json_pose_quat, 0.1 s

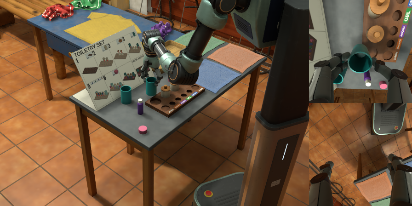R 293 -399 204, 0 0 -100, 0 100 0, 126, tips 0 -75 146, 12 74 147, -12 74 147. L 431 343 117, 0 0 -100, -90 -43 0, 46, tips 0 32 145, 12 -31 146, -12 -31 146. Base. Camera -974 910 1117, 74 -31 -60, -38 -93 1
{"right": {"position": [0.293, -0.399, 0.204], "rotation": [0.001, 0.000, -1.000, -0.001], "gripper": 0.126, "thumb": [0.000, -0.075, 0.146], "index": [0.012, 0.074, 0.147], "middle": [-0.012, 0.074, 0.147]}, "left": {"position": [0.431, 0.343, 0.117], "rotation": [0.002, -0.844, 0.536, 0.000], "gripper": 0.046, "thumb": [0.000, 0.032, 0.145], "index": [0.012, -0.031, 0.146], "middle": [-0.012, -0.031, 0.146]}, "base": [0.000, 0.000, 0.000]}

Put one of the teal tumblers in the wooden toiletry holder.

{"right": {"position": [0.294, -0.399, 0.204], "rotation": [0.001, 0.000, -1.000, 0.000]}, "left": {"position": [0.407, 0.340, 0.116], "rotation": [0.001, -0.844, 0.536, 0.001], "gripper": 0.031, "thumb": [0.000, 0.019, 0.142], "index": [0.012, -0.021, 0.144], "middle": [-0.012, -0.021, 0.144]}}
